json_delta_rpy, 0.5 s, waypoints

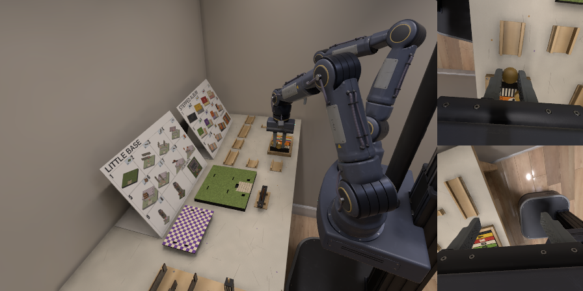R 295 -423 174, 0 0 -100, -100 3 0, 98. L 385 -102 91, 0 0 -100, 99 17 0, 24. Camera 157 793 667, 44 -72 -53, -87 -48 -7

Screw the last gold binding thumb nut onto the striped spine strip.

{"right": {"position": {"x": -0.1, "y": 0.1, "z": 0.0}, "rotation": {"roll": 0.0, "pitch": 0.0, "yaw": -0.1}, "grip": 0.90}, "left": {"position": {"x": -19.3, "y": -62.7, "z": -7.4}, "rotation": {"roll": -0.4, "pitch": 0.1, "yaw": 14.9}, "grip": 0.20}}
